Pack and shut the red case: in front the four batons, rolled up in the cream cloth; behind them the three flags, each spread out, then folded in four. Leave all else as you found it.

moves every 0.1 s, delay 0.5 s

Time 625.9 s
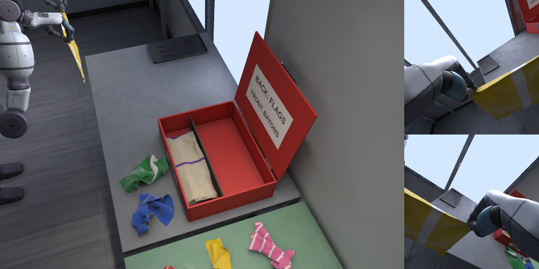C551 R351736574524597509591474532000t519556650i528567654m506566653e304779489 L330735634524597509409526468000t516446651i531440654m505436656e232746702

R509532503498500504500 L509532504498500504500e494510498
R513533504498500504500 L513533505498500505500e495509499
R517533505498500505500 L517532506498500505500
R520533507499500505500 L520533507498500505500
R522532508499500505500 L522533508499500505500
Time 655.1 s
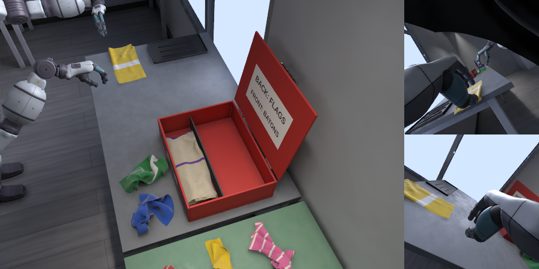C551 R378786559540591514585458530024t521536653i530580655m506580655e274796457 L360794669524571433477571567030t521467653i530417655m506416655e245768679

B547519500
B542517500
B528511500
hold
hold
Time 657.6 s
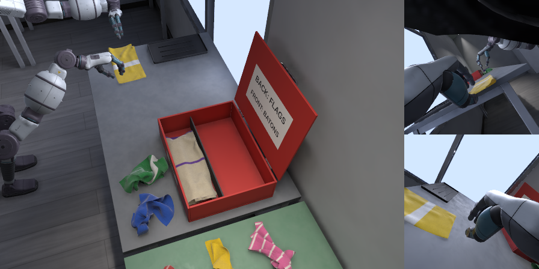C551 R396786575540591514585458530024t521536653i530580655m506580655e292796473 L380805677526561425479579558028t521466653i530418655m506417655e269771685

L507506478494500498500
L508503480495500498500
L505501486497500499500
hold
hold
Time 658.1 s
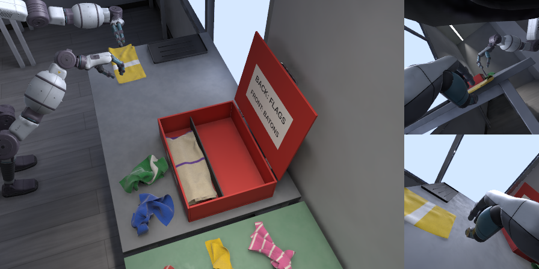C551 R396786575540591514585458530024t521536653i530580655m506580655e292796473 L383810667529552420483585549028t521466653i530418655m506417655e274773678

hold
hold
L503499499i500501500m500501500
L506497499t500499500
L507496499t500496499i500502499
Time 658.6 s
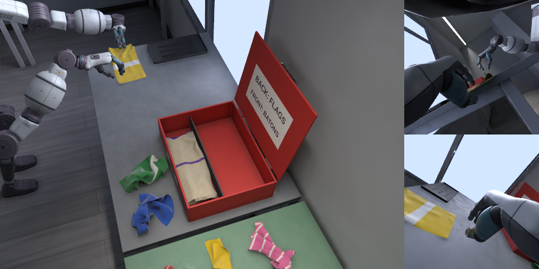C551 R396786575540591514585458530024t521536653i530580655m506580655e292796473 L385812660530547417484588545028t521466653i530418655m506417655e276773674

L506496499t500498500i500501500m500502500
L504496500t500497500i500502500m500501500
L502495501t500501501i500499501m500501500
L500496501t500499500i499500500m500501500
L499496501t500494498i500504499m500503499
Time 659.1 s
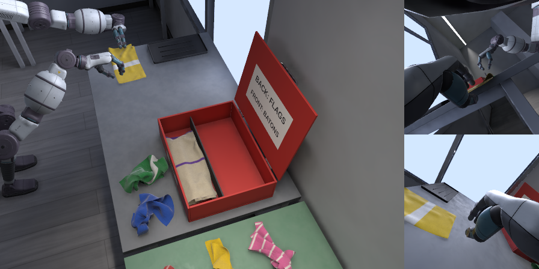C551 R396786575540591514585458530024t521536653i530580655m506580655e292796473 L387811660530547417485588544027t521466653i530418655m506418655e279770673

L500496501t500498500i500502500m500501500
L500496500499500500500t500497500i500502500m500501500
L500497500t501490497i500506498m500503499
L500500500t500499500i500502500m500503500
L500502501t500501500m500500501
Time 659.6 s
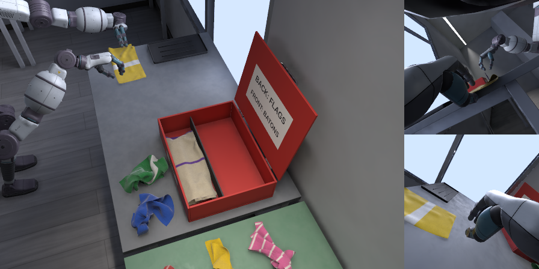C551 R396786575540591514585458530024t521536653i530580655m506580655e292796473 L388808660530547417484588545023t522463653i529420655m506420654e279769674

L500502501t500497500i500502500m500501500
L499502501t500503501i500500501m500501500
L499502501t500500501i500503500m500505500
L499502501t499499501i500503500
L500502501i500505500m500505500
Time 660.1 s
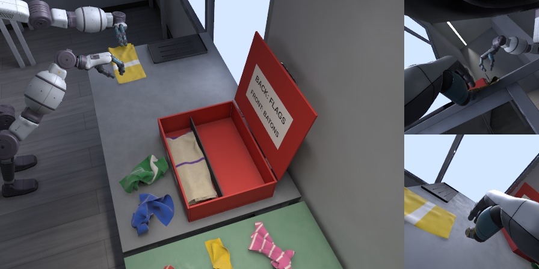C551 R396786575540591514585458530024t521536653i530580655m506580655e292796473 L388807660530547417484588544011t522456652i530425654m506424654e280769674

L500502501t500496500i500504500m500505500
L500502501t500496500i500504500m500505500
Lt500496500i500505500m500505500
Lt500496500i500505500m500505500
Lt500496500i500505500m500505500
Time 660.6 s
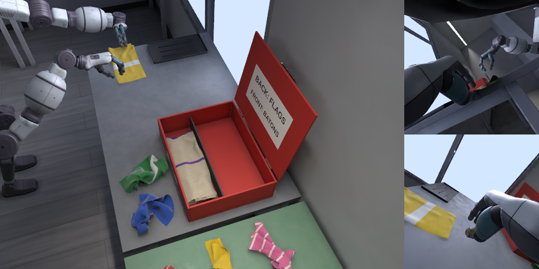C551 R396786575540591514585458530024t521536653i530580655m506580655e292796473 L388808661530546417484589544008t521456653i530428654m506427655e281768674

Lt500495500i500506500m500506500
Lt500493499i500506499
L500501500t501487496i500509497m500505497
Lt502474491i499517493m501510495
Lt504464485i498524489m501513493
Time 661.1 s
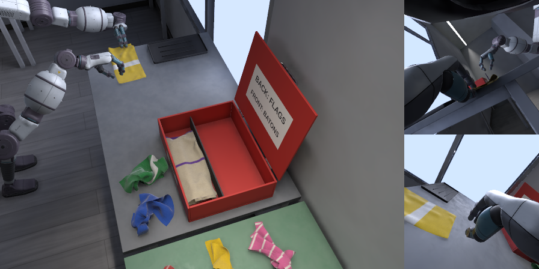C551 R396786575540591514585458530024t521536653i530580655m506580655e292796473 L388809661530547417484589544000t521452654i530433655m506435655e282766673

hold
hold
Lm503509495
hold
hold
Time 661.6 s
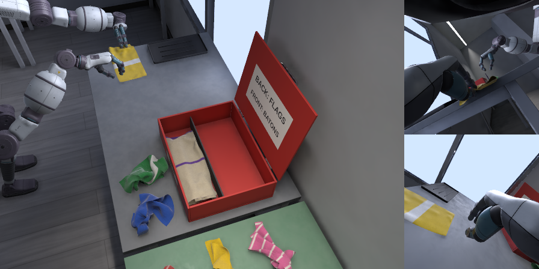C551 R396786575540591514585458530024t521536653i530580655m506580655e292796473 L388809661530546417485589544000t522451654i530435656m505438655e282766673

hold
hold
hold
hold
hold
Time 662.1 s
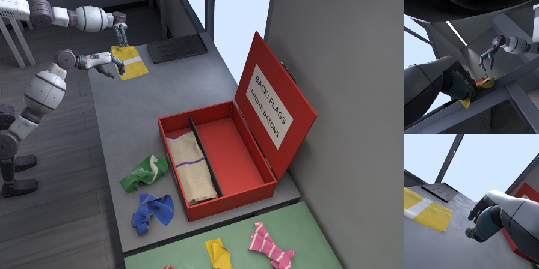C551 R396786575540591514585458530024t521536653i530580655m506580655e292796473 L388809661530546417485589544000t522449654i532435656m506440654e282766674

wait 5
L500501500
L498499505502500501500
L496497510504500501500
L494495515504500502500
L494494515503500501500
L494494516504500501500
L494494514504500501500e490500514
L494495515504500502500e490499514
L494495515504500502500
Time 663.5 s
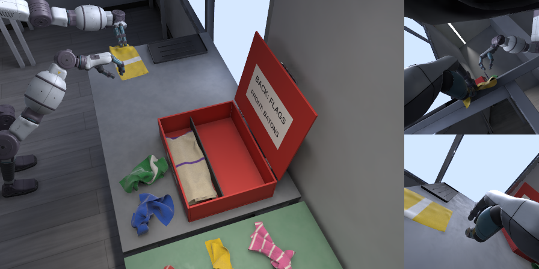C551 R396786575540591514585458530024t521536653i530580655m506580655e292796472 L386808664529550419483586547000t522449654i532435656m507439654e278769676

L494496515504500501500
L495495515504500501500
L494495515503500501500
L494494515504500502500
L494495515504500502500
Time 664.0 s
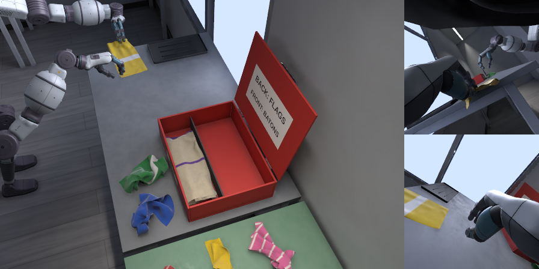C551 R396786575540591514585458530024t521536653i530580655m506580655e292796472 L383805672527557422481582553000t522449654i532435656m507439654e273769682

L495495514504500501500
L494495515504500501500
L494494515504500501500
L494493514504500502500
L495493514504500502500
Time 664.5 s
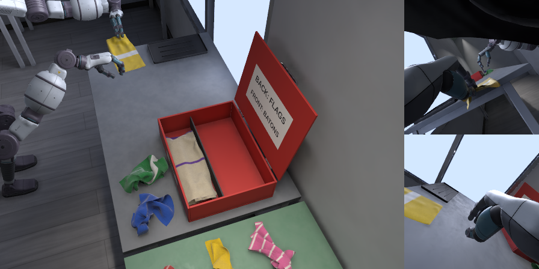C551 R396786575540591514585458530024t521536653i530580655m506580655e292796473 L380803680526562426479578559000t522449654i532435656m507439654e270768687

L494493515504500502500
L495492513504500501500
L498487505506500502500
L501482497508500503500e489499512
L503479490509500503500
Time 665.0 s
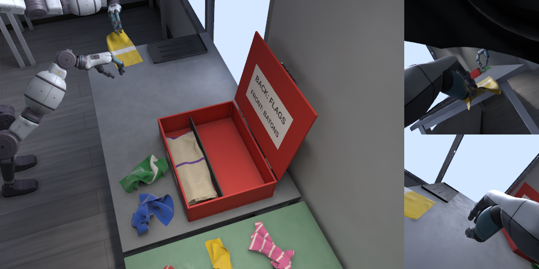C551 R396786575540591514585458530024t521536653i530580655m506580655e292796472 L377800687524568431477573564000t522449654i532435656m507439654e267766692

L504479488509500503500
L505481486508500503500
L506482485508500503500
L506484484509500503500
L506484483509500502500
